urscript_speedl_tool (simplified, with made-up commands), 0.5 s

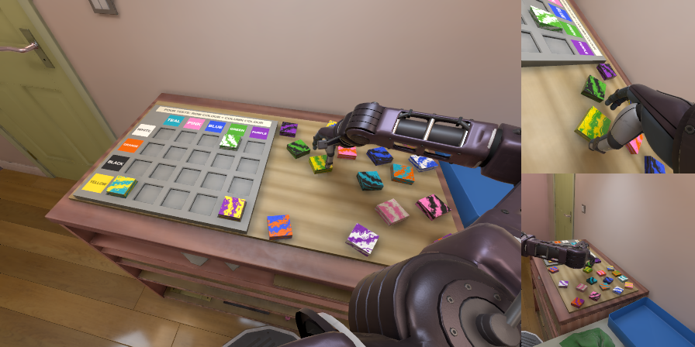R 169 446 446, 0 100 0, -20 0 98, 61, tips 13 2 105, 20 76 105, 6 76 105, -8 34 55, -18 33 50. Base. Head -31 50. Camera 1383, 0 76 65, 100 0 0

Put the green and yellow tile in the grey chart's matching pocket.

speedl(in_tool([-0.002, 0.001, 0.049, 0.00, 0.00, 0.00]), a=5)
rq_move(61)
set_thumb([0.000, 0.000, 0.000])
set_index([0.000, 0.000, 0.000])
set_middle([0.000, 0.000, 0.000])
set_ring([0.000, 0.000, 0.000])
set_little([0.000, 0.000, 0.000])
set_base([0.000, 0.000, 0.000])
set_head([0.00, 0.00])
